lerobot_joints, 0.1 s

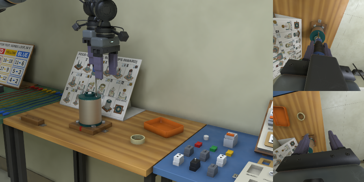R joints 111 58 -108 127 -83 9 46, 385 -274 289, 1 0 -100, -93 -37 -1, 62. L joints 111 -3 -109 87 -71 22 112, 448 -73 295, 0 -1 -100, -93 -36 0, 30. Torso joints 495. Base. Camera -109 -1184 514, 54 80 -27, 83 -56 1
{"right_j1.pos": 111.4, "right_j2.pos": 58.1, "right_j3.pos": -108.4, "right_j4.pos": 127.5, "right_j5.pos": -82.8, "right_j6.pos": 8.6, "right_j7.pos": 46.2, "right_grip.pos": 66, "left_j1.pos": 111.0, "left_j2.pos": -2.9, "left_j3.pos": -108.6, "left_j4.pos": 87.5, "left_j5.pos": -70.5, "left_j6.pos": 21.8, "left_j7.pos": 111.9, "left_grip.pos": 32, "t1.pos": 495.4, "forward.pos": 0.0, "left.pos": 0.0, "turn_left.pos": 0.0}

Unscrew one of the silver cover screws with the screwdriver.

{"right_j1.pos": 111.4, "right_j2.pos": 58.1, "right_j3.pos": -108.4, "right_j4.pos": 127.5, "right_j5.pos": -82.8, "right_j6.pos": 8.6, "right_j7.pos": 46.3, "right_grip.pos": 66, "left_j1.pos": 109.5, "left_j2.pos": -2.6, "left_j3.pos": -107.0, "left_j4.pos": 87.2, "left_j5.pos": -72.5, "left_j6.pos": 20.0, "left_j7.pos": 138.8, "left_grip.pos": 1, "t1.pos": 495.2, "forward.pos": 0.0, "left.pos": 0.1, "turn_left.pos": 0.0}
